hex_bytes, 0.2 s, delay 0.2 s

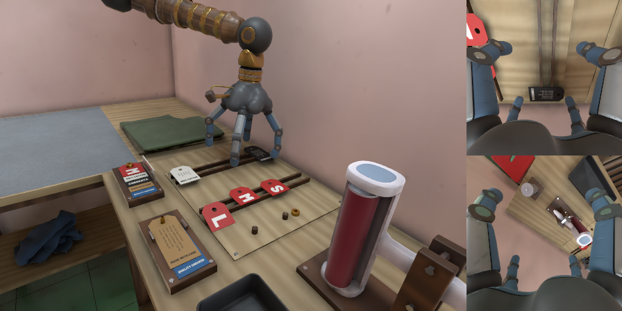R 311 49 142, 0 100 0, -48 0 87, 195, tips 0 -110 179, 109 0 179, 0 109 179, -109 0 179. L 32 312 668, -7 100 -5, -98 -6 21, 163, tips 0 92 179, 91 0 179, 0 -91 179, -91 0 179. Camera 365, 1 45 89, 100 -3 0

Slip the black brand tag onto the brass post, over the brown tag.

8017FF8008008008000008008008008008008008008008008008008007D17FD8037E880D8042A0800800800800800800800800800800800800
